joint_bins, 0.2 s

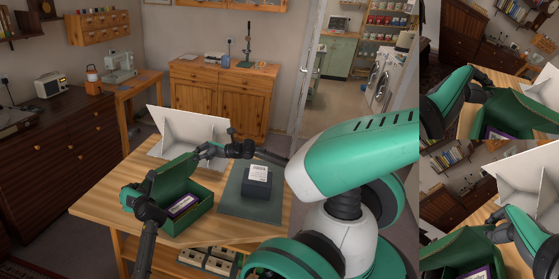R joints 48 44 -36 107 37 -45 97, 639 -116 167, 41 80 -45, 89 -45 0, 0, tips 15 41 124, 24 52 125, 9 54 126, -10 42 56, -22 42 51. L joints 54 57 -47 115 27 -46 120, 622 151 175, 52 -73 -44, -82 -58 0, 0, tips 14 -42 124, 23 -53 125, 7 -56 126, -10 -43 56, -22 -42 51. Torso joints 230. Base. Camera -40 539 791, 59 -64 -49, -72 -69 3

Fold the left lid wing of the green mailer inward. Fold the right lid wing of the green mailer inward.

117 115 131 146 77 97 167 0 128 128 128 128 128 128 128 127 127 128 128 128 128 128 128 123 113 129 141 91 84 156 0 128 128 128 128 128 128 128 128 128 128 128 128 128 128 128 128 128 128 128
